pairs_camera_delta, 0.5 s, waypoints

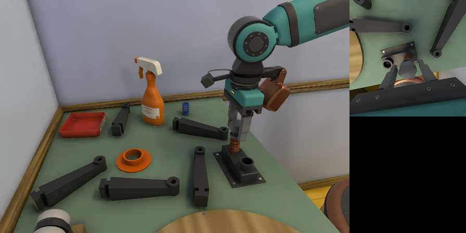R 160 33 585, 1 86 50, -18 -49 85, 56. Camera 424, -1 -86 -50

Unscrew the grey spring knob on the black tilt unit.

position x=+1 y=+1 z=+0 grip=-26
